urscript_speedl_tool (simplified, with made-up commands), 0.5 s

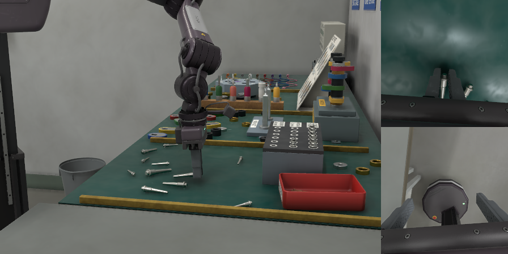R -489 307 808, 0 100 0, -99 0 -13, 110. L 14 382 1143, 7 100 0, -13 1 -99, 13. Base. Camera 1311, 0 23 97, 100 1 0

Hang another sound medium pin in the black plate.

right: speedl(in_tool([0.000, 0.000, 0.000, 0.00, 0.00, 0.00]), a=5)
right: rq_move(0)
left: speedl(in_tool([0.099, -0.035, -0.110, 0.11, 0.65, -0.07]), a=5)
left: rq_move(255)
set_base([0.000, 0.000, 0.000])
